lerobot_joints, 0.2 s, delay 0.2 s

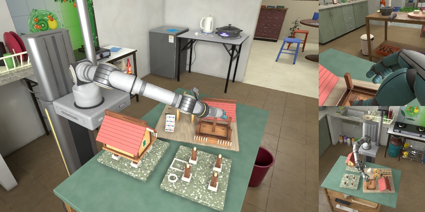R joints 23 72 55 65 4 26 -11, 650 213 135, -15 73 -67, 98 21 0, 40, tips 13 13 105, 18 66 106, 3 66 105. Torso joints 582. Base. Camera 839 -556 641, -46 72 -52, 84 54 -1
{"j1.pos": 23.4, "j2.pos": 71.9, "j3.pos": 54.9, "j4.pos": 65.0, "j5.pos": 3.5, "j6.pos": 26.3, "j7.pos": -11.3, "grip.pos": 50, "thumb_x.pos": 12.6, "thumb_y.pos": 13.0, "thumb_z.pos": 104.7, "index_x.pos": 18.0, "index_y.pos": 65.7, "index_z.pos": 105.6, "middle_x.pos": 3.0, "middle_y.pos": 66.2, "middle_z.pos": 105.3, "t1.pos": 582.3, "forward.pos": 0.0, "left.pos": 0.0, "turn_left.pos": 0.0}

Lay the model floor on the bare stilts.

{"j1.pos": 22.0, "j2.pos": 75.6, "j3.pos": 55.7, "j4.pos": 58.9, "j5.pos": 2.9, "j6.pos": 32.0, "j7.pos": -14.3, "grip.pos": 50, "thumb_x.pos": 12.5, "thumb_y.pos": 13.1, "thumb_z.pos": 104.7, "index_x.pos": 18.1, "index_y.pos": 66.0, "index_z.pos": 105.4, "middle_x.pos": 3.1, "middle_y.pos": 66.0, "middle_z.pos": 105.5, "t1.pos": 582.3, "forward.pos": 0.1, "left.pos": -0.1, "turn_left.pos": 0.0}
